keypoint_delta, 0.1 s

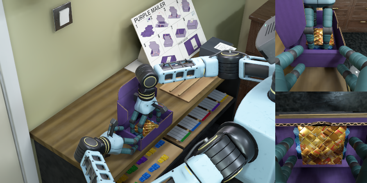R 36 1048 1174, 0 100 0, -62 0 -78, 93, tips 18 -54 131, 19 55 131, -19 55 131, -19 -54 131. L -28 1028 1081, 56 43 71, 79 0 -61, 60, tips 19 38 131, 19 -38 131, -19 -38 131, -19 38 131. Base. Camera 1879, 0 61 80, 100 -1 0

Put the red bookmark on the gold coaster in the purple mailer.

R500493501497499497502499504t500500500i500499500m500499500r500499500 L502507500504505493494505503t497506500i500500500r500501500
